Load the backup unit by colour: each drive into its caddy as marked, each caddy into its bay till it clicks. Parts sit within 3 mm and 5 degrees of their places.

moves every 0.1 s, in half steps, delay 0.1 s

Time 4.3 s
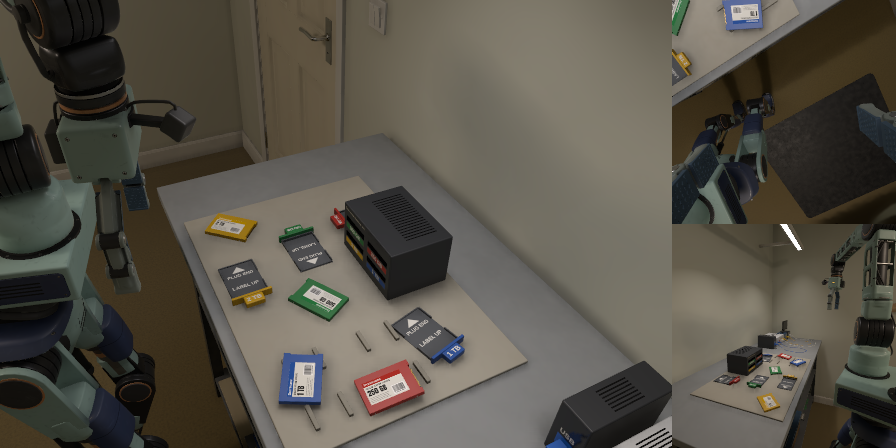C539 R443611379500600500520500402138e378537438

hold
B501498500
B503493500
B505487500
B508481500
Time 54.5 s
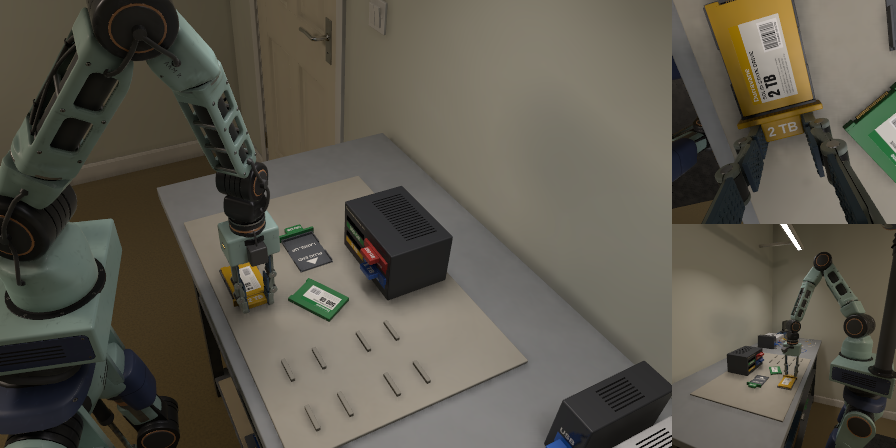C539 R464703448500600500589500546039e445553416

R501466502500504500500
R506460506500520500500
R513464515500538500500
R517476520501552502500e490494503
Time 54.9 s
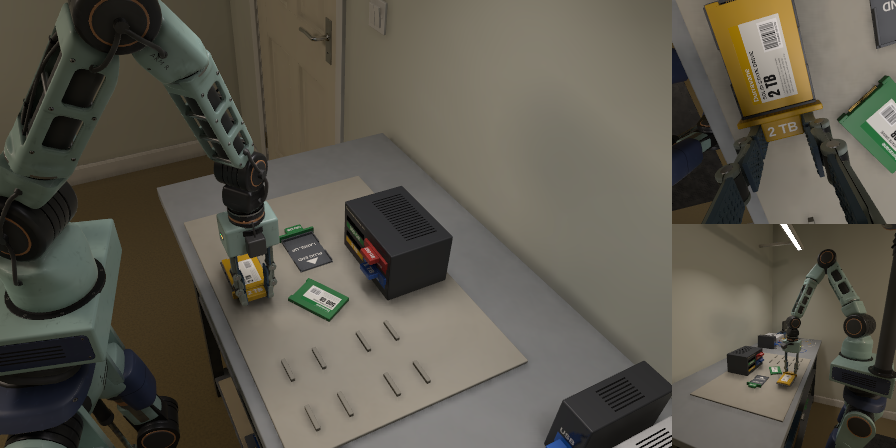C539 R465696449501600500593500536039e439549414

R519488521501560502500e501502510
R520496523501562502500
R520496525502564499500
R520496523502562499500
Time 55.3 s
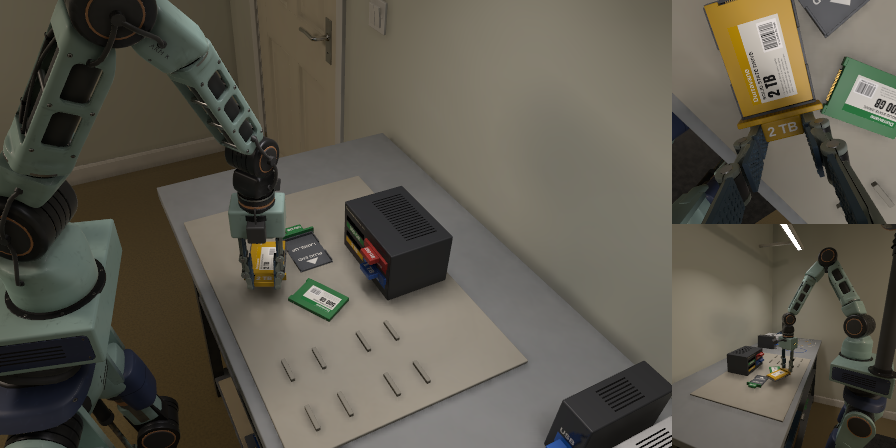C539 R469694454499600500600501491039e439550418

R521496521502562499500
R520496523500562500500
R520494523500562500500
R520494523500562500500
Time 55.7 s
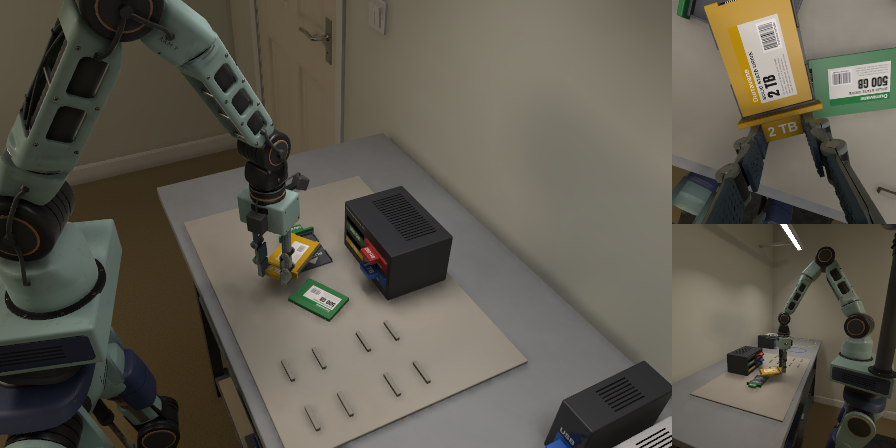C539 R474693459500600500584500446039e439550424

R520496523502560499500
R524496524502550499500
R530496522502538499500
R526498515500520500500
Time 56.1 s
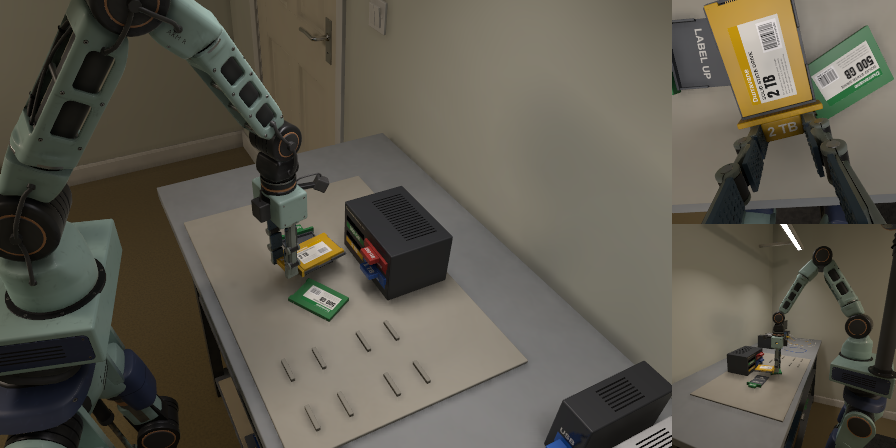C539 R479692464500600500555500417039e440552429

R518500509500506500500
R508500504
hold
hold
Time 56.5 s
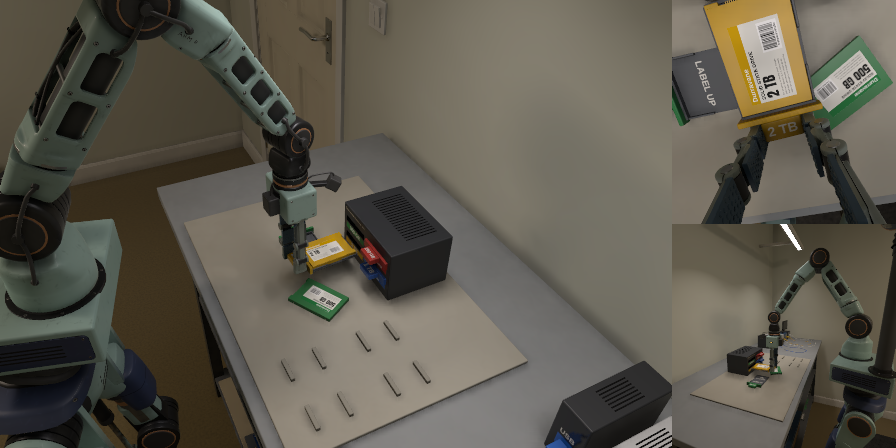C539 R482692466500600500550501413039e441553429

R507500502
R514500504
R514500506
R510500505
